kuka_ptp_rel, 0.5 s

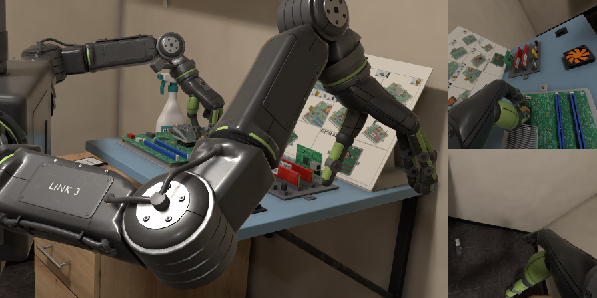R joints 91 43 -50 94 -115 104 -141, 538 -241 994, 0 0 -100, 100 0 0, 96, tips 15 -12 123, 21 106 124, 4 106 125, -13 107 122, -28 104 102. L joints 105 95 -95 92 109 -69 -34, 406 506 833, 0 -1 -100, -87 49 0, 4, tips 16 -37 124, 23 -57 126, 5 -54 125, -10 -43 56, -22 -42 51. Torso joints 223. Base. Camera 232 -997 1253, 14 95 -28, 99 -13 7

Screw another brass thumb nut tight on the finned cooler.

R: PTP_REL {A1 -0.03, A2 0.08, A3 0.04, A4 0.02, A5 0.04, A6 -0.03, A7 -0.04}
L: PTP_REL {A1 -1.99, A2 3.20, A3 2.66, A4 10.20, A5 -15.73, A6 4.63, A7 29.19}
L: GRIP(14.3)
L: SET_thumb({thumb_x 4.5, thumb_y 27.9, thumb_z 9.8})
L: SET_index({index_x 3.2, index_y -21.0, index_z 6.2})
L: SET_middle({middle_x -0.7, middle_y -14.6, middle_z 4.3})
L: SET_ring({ring_x 0.0, ring_y 1.1, ring_z 1.1})
L: SET_little({little_x -0.2, little_y 0.5, little_z 0.9})
